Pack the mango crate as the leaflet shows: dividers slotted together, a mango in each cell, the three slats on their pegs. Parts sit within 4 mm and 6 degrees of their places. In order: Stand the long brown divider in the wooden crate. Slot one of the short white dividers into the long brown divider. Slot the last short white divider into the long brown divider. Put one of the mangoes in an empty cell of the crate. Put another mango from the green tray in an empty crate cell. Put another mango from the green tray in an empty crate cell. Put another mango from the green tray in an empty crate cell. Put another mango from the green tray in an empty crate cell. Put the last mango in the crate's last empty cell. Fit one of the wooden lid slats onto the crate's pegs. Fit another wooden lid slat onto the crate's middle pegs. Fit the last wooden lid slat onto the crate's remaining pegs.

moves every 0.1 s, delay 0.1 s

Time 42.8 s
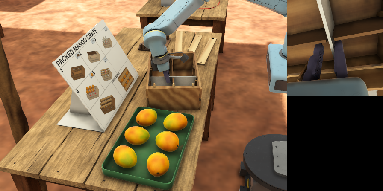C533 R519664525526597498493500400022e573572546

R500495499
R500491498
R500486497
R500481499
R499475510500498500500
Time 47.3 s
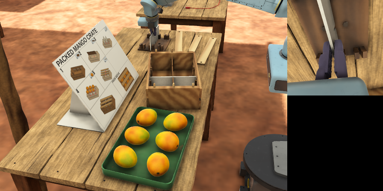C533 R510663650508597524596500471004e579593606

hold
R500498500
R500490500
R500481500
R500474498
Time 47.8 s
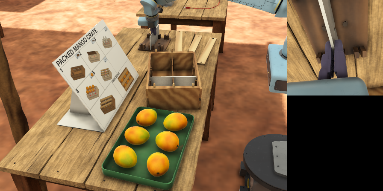C533 R510661650508597524596499471003e579592606

R501472493500501500500
R503471480500505501500
R504470465499510502500e509461489
R506472453498516502500
R507476446497520502500
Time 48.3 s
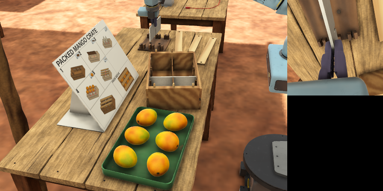C533 R511646641508597523593501463003e582577603

R507480441497522503500
R508483441498524503500
R508485440498527502500
R508486439497528501500
R508487439497528501500
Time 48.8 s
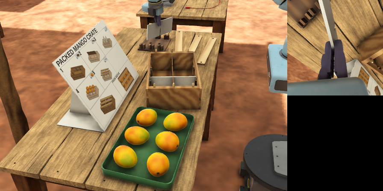C533 R515635610511598515568504427003e586559589

R508489439498527500500
R508491439498526500500
R507492439498526500500
R508494439499525499500
R508498439499522498500
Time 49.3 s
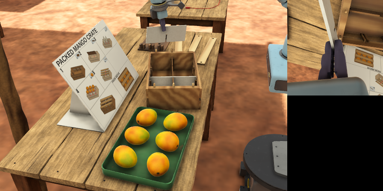C533 R519629576514599504524501403003e588550573

R507504446499518499500
R506509456499514499500
R503513471499508499500
R501515486500503499500
R501510495500501500500
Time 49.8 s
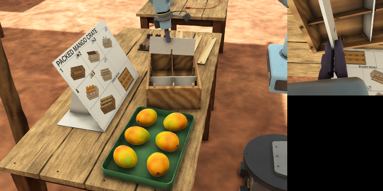C533 R522632550517599498493500400003e587549561

hold
R500500500
hold
hold
hold
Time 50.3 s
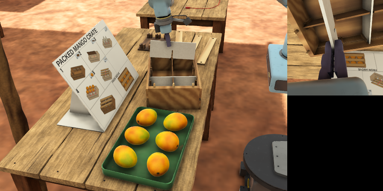C533 R522635549517599498493500400003e586550560

R500504500
R500509500
R500511500
R501510500
R503508500
R503507500500500499500
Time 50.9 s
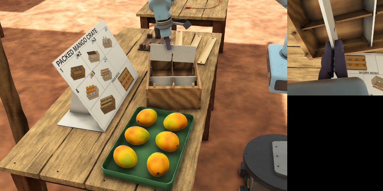C533 R522639549517599498493500400003e585551560

R500507500500500496500
R497509500500500494500
R497512500500500495500
R497514500500500496500
R498516500
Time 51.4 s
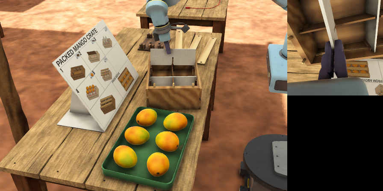C533 R522644549524597498493500400003e582556560

R499519500
R500523500
R500529500e491515504
R500528500
R500523500
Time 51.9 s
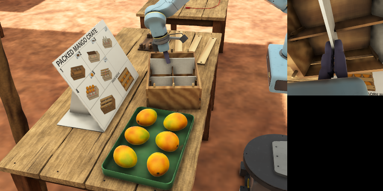C533 R521656549526597498493500400003e577564560

R500515500
R500509500
R501504500
hold
hold
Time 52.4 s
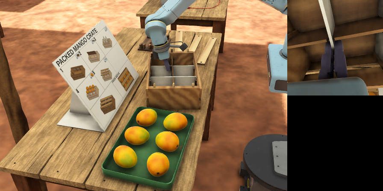C533 R521663549525597498492500400003e575567561

R500502500500499500540
R500502500500499500540
R500501500500500500540
R500500501500500500540
R500500501500500500539
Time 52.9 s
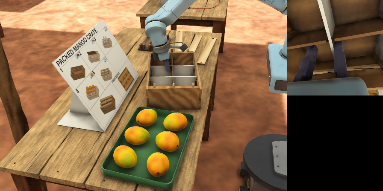C533 R521664549525597499493500400040e575568561

hold
hold
hold
R500497499
R500492498
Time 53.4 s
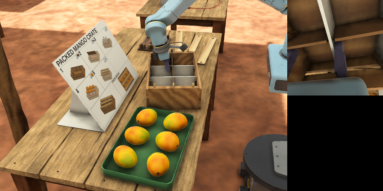C533 R521664549525597499493500400072e575568561

R500486497
R500480497
R499476492499496500500
R498476482497487501500
R497480474495479503500
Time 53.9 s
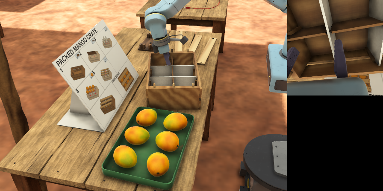C533 R521654546525597499498499400072e577563560

R497486471493473503500
R497490472493469503500
R497492472494468504500
R498494473494469504500
R498495475494469504500
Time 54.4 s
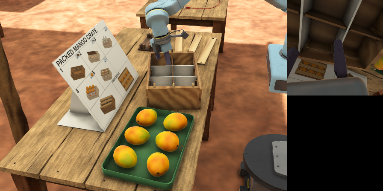C533 R519647530519598499551489415072e579561555

R497496477494469504500
R497496476495468504500
R498496477496468504500
R498497477496469503500
R497498478496469503500
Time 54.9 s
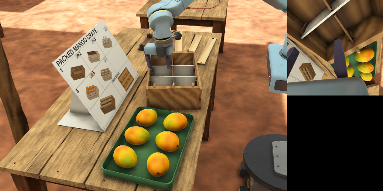C533 R518645517512599500591489460072e578561552

R497499478497468504500
R498498478497469504500
R498498477497468504500
R497499478498469503500
R497500477499468503500
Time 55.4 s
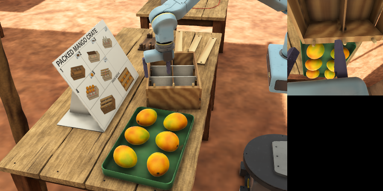C533 R516644505506600500598494521072e577564547

R497501477499468504500
R498501477499468504500
R498502476500468503500
R498504474500468503500e496513487
R497507474501469503500e496515486
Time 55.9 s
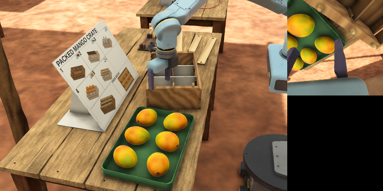C533 R515645491500600501568500574072e576568540

R497509475501469504500
R497513474501469503500
R497517479501473503500
R498520486501479502500
R500520492501487501500
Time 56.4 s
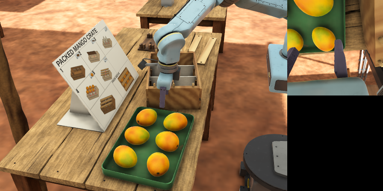C533 R513652479494600501519500598072e574577532

R500515496501494501500
R500507499
hold
hold
R505507498499494501500
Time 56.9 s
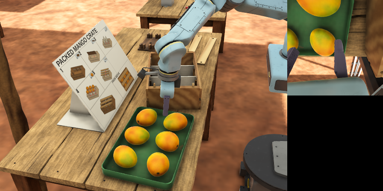C533 R513657477493600502510499599072e573581530

R511515496499488501500
R513523496500488501500
R512527497500490501500
R507525498
R502518499
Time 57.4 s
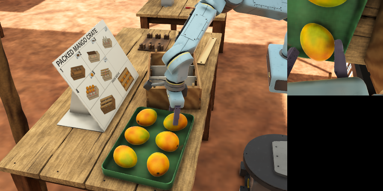C533 R519668476491600500492500600072e573582531

R501510498
R501503498
R500500498
hold
hold
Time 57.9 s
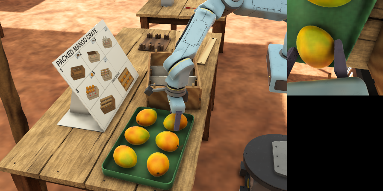C533 R519671475491600500492500600072e572585530

R500500500500500500491
hold
hold
R500500500500500500495
hold
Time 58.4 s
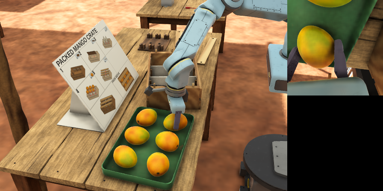C533 R519671475491600500492500600064e572585530

hold
R500500501500500500490
R500500501500500500490
hold
R500500500500500500504
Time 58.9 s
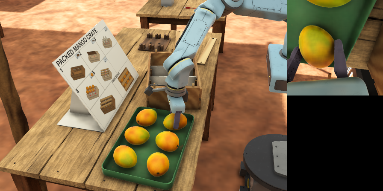C533 R519671475491600499492500600061e572585531

hold
hold
hold
hold
hold
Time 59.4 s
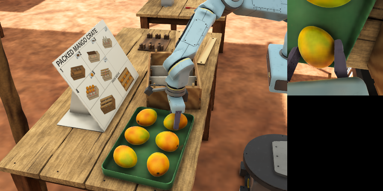C533 R519671475491600499492500600065e572585531

hold
R500500499500500500497
hold
hold
hold
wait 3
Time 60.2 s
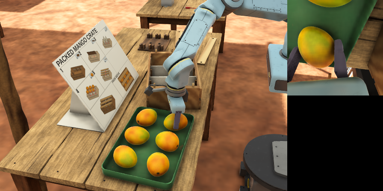C533 R519671475491600499492500600063e572585530

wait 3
R500490501
R500477503500502499500
R501463507500509499500
R500455513500516499500e508471513
R501452525499523499500
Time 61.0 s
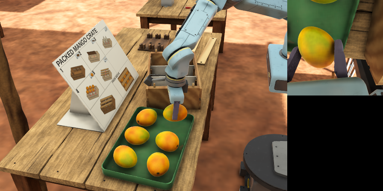C533 R519660477492600500502500600063e573579532

R501456536499527499500
R501464545500530499500
R501474548500530499500
R501482551499530499500
R501488552499531499500
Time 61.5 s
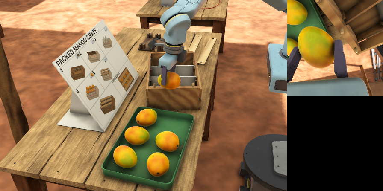C533 R520640499494600503552500585063e579561546

R502493551500530499500
R502496552501530499500
R501499553501530500500e509489527
R501502554501531500500
R501504557501530500500
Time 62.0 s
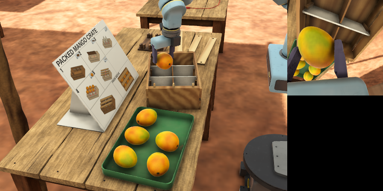C533 R521638528498600506591500542063e585551561

R501505558501528501500
R501508558501526501500
R502512553501522501500
R501519538500513500500
R500523522500506500500
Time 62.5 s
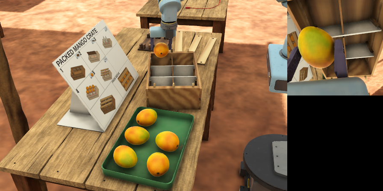C533 R522643558500600508600501495063e589549574

R500523510
R500519502
R500511499
hold
hold
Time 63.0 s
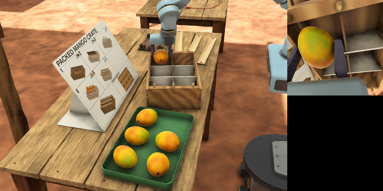C533 R522653562500600508600500492063e585554577

hold
R500504500
R500509501500500500500
R500512501
R500512500
